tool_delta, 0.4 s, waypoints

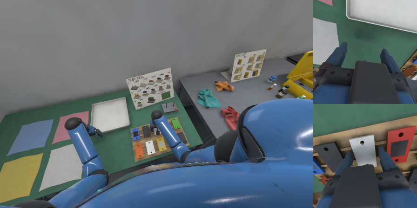R 3 826 340, 0 100 1, 96 0 26, 72. L -450 750 242, 0 100 0, 96 0 29, 94. Base. Head -17 54. Camera 1657, 0 81 58, 100 0 0

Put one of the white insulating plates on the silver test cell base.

R500500500500500500494 L500500500 B500500500 E500500
